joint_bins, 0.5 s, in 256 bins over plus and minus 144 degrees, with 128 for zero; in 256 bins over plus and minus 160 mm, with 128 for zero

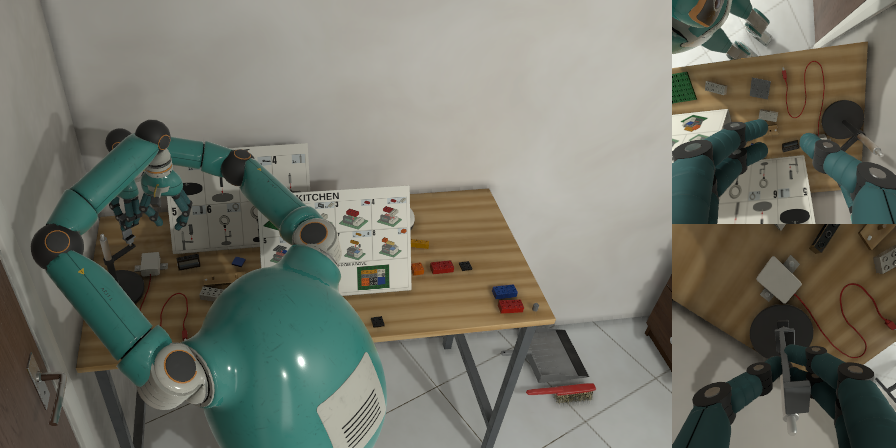R joints 110 43 -62 61 99 -98 -134, 608 -93 203, -5 20 -98, -100 2 5, 0, tips 0 -7 145, 12 8 146, -12 8 146. L joints 142 36 -69 86 123 -104 -57, 370 -54 369, -1 0 -100, 82 57 -1, 28, tips 0 23 145, 12 -22 147, -12 -22 147. Torso joints 420. Base. Camera -603 683 1416, 42 -62 -67, -81 -59 3

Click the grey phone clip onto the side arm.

127 128 128 129 128 129 128 0 128 128 128 128 128 128 128 128 128 128 128 128 128 128 128 128 58 128 128 128 128 128 128 128 128 128 128 128 128 128
